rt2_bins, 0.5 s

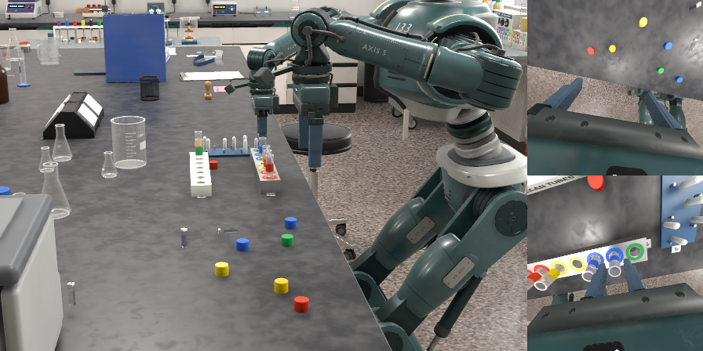R 393 -305 84, -1 0 -100, 0 -100 0, 31. L 387 458 253, 0 -1 -100, -1 -100 1, 110. Base. Camera 600 1770 613, -10 -95 -29, -99 10 0

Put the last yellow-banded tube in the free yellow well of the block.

0 176 115 164 128 128 128 184 128 128 128 128 128 128 0 128 128 128
